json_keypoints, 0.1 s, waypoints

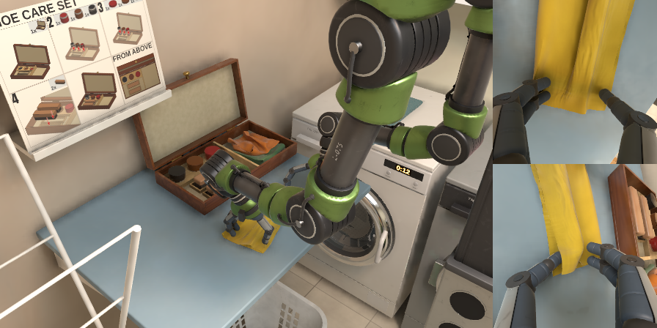R 443 -120 909, 46 52 -72, 84 0 54, 34, tips 0 -25 145, 12 26 147, -12 26 146. L 433 98 899, 6 -13 -99, -96 -27 -2, 73, tips 0 46 146, 12 -44 147, -12 -45 147. Base. Camera -179 808 1815, 53 -61 -59, -75 -66 -1
{"right": {"points": [387.7, -182.1, 995.4, 420.7, -119.8, 894.6, 466.1, -119.9, 923.9], "thumb": [0.0, -25.3, 145.1], "index": [11.5, 26.0, 146.7], "middle": [-11.5, 25.7, 146.3]}, "left": {"points": [426.6, 113.6, 1017.9, 388.6, 85.1, 898.3, 477.9, 110.6, 900.0], "thumb": [0.0, 45.7, 145.5], "index": [11.5, -43.8, 146.7], "middle": [-11.5, -44.8, 146.7]}, "base": [0.0, 0.0, 0.000]}

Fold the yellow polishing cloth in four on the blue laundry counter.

{"right": {"points": [386.3, -184.0, 995.8, 418.6, -121.1, 894.9, 465.3, -121.0, 925.4], "thumb": [0.0, -27.6, 145.9], "index": [11.5, 25.6, 147.0], "middle": [-11.5, 25.3, 146.3]}, "left": {"points": [426.4, 113.2, 1017.5, 389.4, 85.7, 897.4, 478.9, 110.1, 900.1], "thumb": [0.0, 45.6, 145.5], "index": [11.5, -44.2, 146.7], "middle": [-11.5, -44.4, 146.7]}, "base": [0.0, 0.1, 0.000]}
